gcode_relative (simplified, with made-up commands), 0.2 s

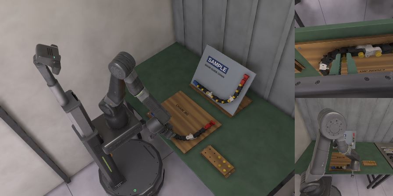R 252 -341 52, 46 -1 -89, 1 100 0, 13. Base. Camera -204 -1047 1393, 29 59 -76, 80 -59 -15

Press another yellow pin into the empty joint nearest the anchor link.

G91 G1 X-0.1 Y-0.1 Z-2.5 A0.0 B0.0 C0.0 S7.4
